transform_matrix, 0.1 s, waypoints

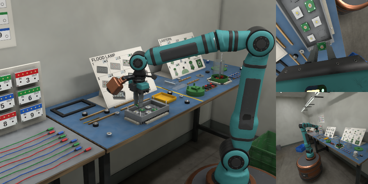R 473 281 97, 0 1 -100, -98 20 0, 27. Base. Camera -509 1401 730, 62 -70 -36, -75 -66 1
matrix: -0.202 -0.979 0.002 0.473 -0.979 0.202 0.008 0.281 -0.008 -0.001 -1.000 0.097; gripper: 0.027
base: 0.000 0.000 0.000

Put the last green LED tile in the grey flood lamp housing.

matrix: -0.050 -0.999 -0.005 0.465 -0.999 0.050 0.000 0.259 0.000 0.005 -1.000 0.076; gripper: 0.000
